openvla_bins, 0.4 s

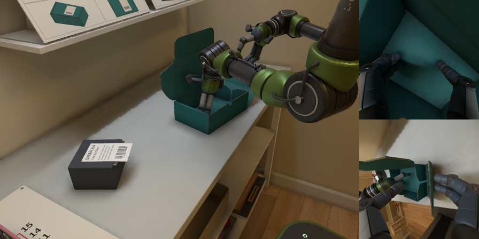R 233 -231 1081, -64 74 20, 54 25 80, 57, tips 0 -37 135, 12 36 136, -12 38 138. L 88 -28 996, -13 85 51, 19 -49 85, 71, tips 0 44 145, 12 -44 147, -12 -42 146. Base. Camera 1289, -4 -86 -51

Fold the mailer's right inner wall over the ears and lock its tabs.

152 157 172 136 133 133 113 128 128 128 128 128 128 128 128 128 128 128 128 128 128 128 156 128 128 128 128 128 128 128 126 128 128 128 128
